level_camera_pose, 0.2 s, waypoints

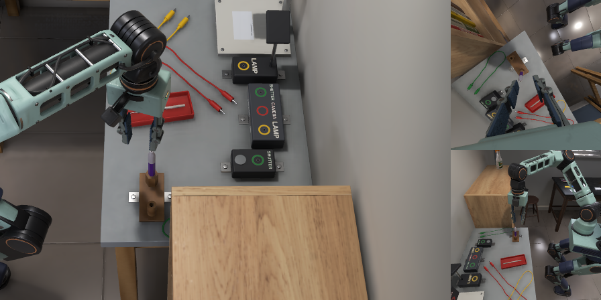R -63 1175 747, 0 100 1, -97 0 25, 39. Camera 1356, 7 85 52, 100 -8 0
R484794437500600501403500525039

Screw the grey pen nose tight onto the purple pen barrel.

R486795437500600501402500480037
